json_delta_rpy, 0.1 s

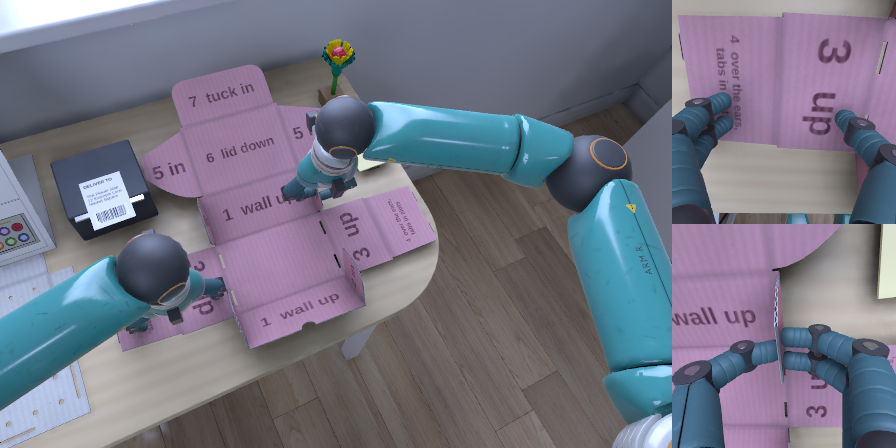R 611 -100 52, 22 -1 -98, -2 -100 0, 0, tips 0 -10 129, 12 5 130, -12 5 130. L 517 159 19, 17 2 -99, -2 -100 -2, 94, tips 0 56 145, 12 -54 147, -12 -55 146. Base. Camera 238 109 746, 39 -27 -88, -40 -91 11

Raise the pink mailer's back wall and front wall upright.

{"right": {"position": {"x": -7.8, "y": -0.2, "z": -0.6}, "rotation": {"roll": -0.2, "pitch": -3.1, "yaw": 0.0}}, "left": {"grip": 0.63}}
